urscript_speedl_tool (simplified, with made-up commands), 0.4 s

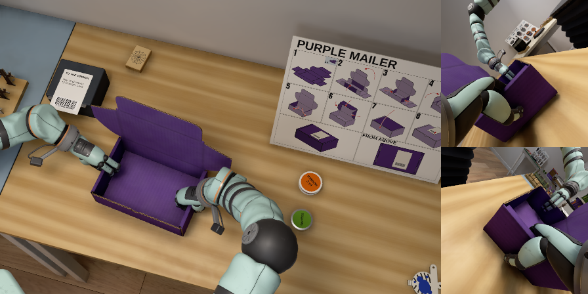R -81 1334 413, 8 100 -2, -95 8 31, 6, tips 14 30 104, 17 47 102, 4 49 102. L -283 1299 495, 31 94 -13, -87 34 36, 6, tips 13 -31 101, 17 -49 102, 4 -52 101. Base. Camera 1346, -1 92 39, 100 1 0

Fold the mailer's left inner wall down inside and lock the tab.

right: speedl(in_tool([0.000, 0.000, 0.000, 0.00, 0.00, 0.00]), a=5)
right: rq_move(247)
right: set_thumb([0.000, 0.000, 0.000])
right: set_index([0.000, 0.000, 0.000])
right: set_middle([0.000, 0.000, 0.000])
left: speedl(in_tool([0.000, 0.011, 0.029, -0.64, -0.01, 0.01]), a=5)
left: rq_move(255)
left: set_thumb([-0.005, 0.023, 0.017])
left: set_index([0.001, -0.017, 0.011])
left: set_middle([0.000, -0.003, 0.005])
set_base([0.000, 0.000, 0.000])
